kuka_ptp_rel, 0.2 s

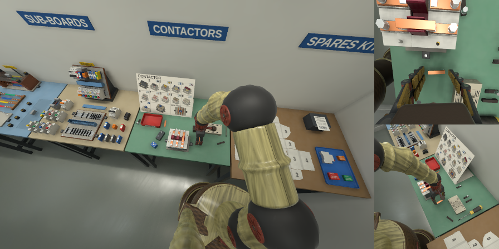R joints -40 15 44 97 0 24 -73, 400 307 47, 0 0 -100, 92 39 0, 68. Torso joints 261. Camera 35 224 933, 43 20 -88, 43 -90 0

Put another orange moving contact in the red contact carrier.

PTP_REL {A1 -0.01, A2 0.76, A3 0.30, A4 -0.45, A5 0.01, A6 -0.60, A7 0.00}
